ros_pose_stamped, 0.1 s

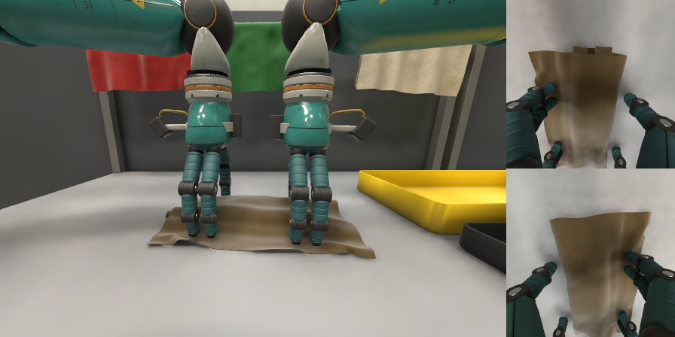R 439 -67 18, 3 1 -100, -100 9 -3, 100, tips 0 -59 145, 12 58 146, -12 58 147. L 452 57 20, 4 -1 -100, 99 -10 4, 99, tips 0 59 146, 12 -58 146, -12 -58 147. Base. Head 0 13. Camera 193 0 133, 98 0 -22, 0 -100 0
right_pose: {position: {x: 0.4392, y: -0.0667, z: 0.0180}, orientation: {x: -0.675, y: 0.737, z: -0.008, w: 0.013}}
right_gripper: {position: 0.1001}
right_thumb: {thumb_x: 0.0000, thumb_y: -0.0593, thumb_z: 0.1453}
right_index: {index_x: 0.0115, index_y: 0.0581, index_z: 0.1464}
right_middle: {middle_x: -0.0115, middle_y: 0.0577, middle_z: 0.1465}
left_pose: {position: {x: 0.4521, y: 0.0574, z: 0.0199}, orientation: {x: 0.740, y: 0.672, z: 0.010, w: 0.015}}
left_gripper: {position: 0.0995}
left_thumb: {thumb_x: 0.0000, thumb_y: 0.0587, thumb_z: 0.1455}
left_index: {index_x: 0.0115, index_y: -0.0578, index_z: 0.1465}
left_middle: {middle_x: -0.0115, middle_y: -0.0580, middle_z: 0.1466}
base: {forward: 0.0000, left: 0.0000, turn_left: 0.000}
head: {pan: 0.001, tilt: 0.219}

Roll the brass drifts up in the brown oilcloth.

right_pose: {position: {x: 0.4372, y: -0.0667, z: 0.0180}, orientation: {x: -0.675, y: 0.737, z: -0.008, w: 0.013}}
right_gripper: {position: 0.0999}
right_thumb: {thumb_x: 0.0000, thumb_y: -0.0591, thumb_z: 0.1449}
right_index: {index_x: 0.0115, index_y: 0.0582, index_z: 0.1464}
right_middle: {middle_x: -0.0115, middle_y: 0.0582, middle_z: 0.1463}
left_pose: {position: {x: 0.4506, y: 0.0579, z: 0.0193}, orientation: {x: 0.740, y: 0.672, z: 0.010, w: 0.015}}
left_gripper: {position: 0.0998}
left_thumb: {thumb_x: 0.0000, thumb_y: 0.0589, thumb_z: 0.1455}
left_index: {index_x: 0.0115, index_y: -0.0575, index_z: 0.1468}
left_middle: {middle_x: -0.0115, middle_y: -0.0584, middle_z: 0.1468}
base: {forward: 0.0000, left: 0.0001, turn_left: 0.000}
head: {pan: 0.001, tilt: 0.221}
